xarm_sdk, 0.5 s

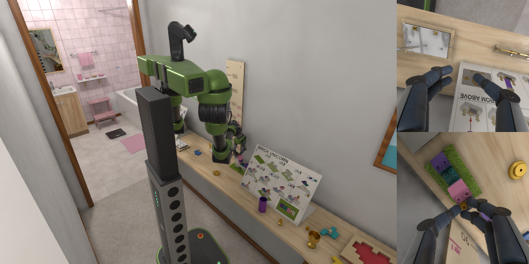R 494 100 965, -9 -3 -100, -93 36 8, 2, tips 0 -11 145, 12 14 146, -12 1 144. L 261 738 1023, 0 0 -100, -25 97 0, 37, tips 0 28 146, 12 -27 147, -12 -27 146. Base. Camera -403 -953 1893, 42 77 -47, 86 -50 -5
right.set_servo_cartesian([494.3, 99.8, 965.3, 175.6, -3.2, -110.9])
right.set_gripper_position(11)
right.move_thumb(0.0, -10.7, 145.1)
right.move_index(11.5, 14.5, 145.9)
right.move_middle(-11.5, 1.4, 144.1)
left.set_servo_cartesian([261.4, 738.0, 1022.8, -180.0, -0.3, -165.8])
left.set_gripper_position(252)
left.move_thumb(0.0, 27.7, 145.7)
left.move_index(11.5, -26.7, 146.6)
left.move_middle(-11.5, -27.0, 146.4)
base.move(0.0, 0.0, 0.0)

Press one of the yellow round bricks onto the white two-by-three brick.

right.set_servo_cartesian([493.7, 99.0, 961.7, 176.5, -2.5, -110.9])
right.set_gripper_position(0)
right.move_thumb(0.0, -5.6, 143.4)
right.move_index(11.5, 5.0, 142.7)
right.move_middle(-11.5, 1.0, 143.9)
left.set_servo_cartesian([262.2, 738.4, 1022.5, -180.0, -0.3, -165.8])
left.set_gripper_position(253)
left.move_thumb(0.0, 27.5, 145.6)
left.move_index(11.5, -26.8, 146.6)
left.move_middle(-11.5, -26.9, 146.4)
base.move(0.0, -0.1, 0.0)
